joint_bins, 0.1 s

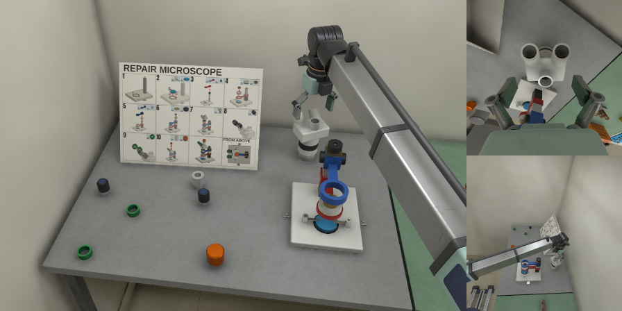R joints 69 96 229 229 0 -96 -9, 375 -852 170, 0 0 -100, -87 -49 0, 96. Torso joints 587. Base. Camera 486 142 891, 9 -73 -67, -99 -12 1

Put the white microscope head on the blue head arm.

128 128 128 128 128 128 128 255 128 128 128 128
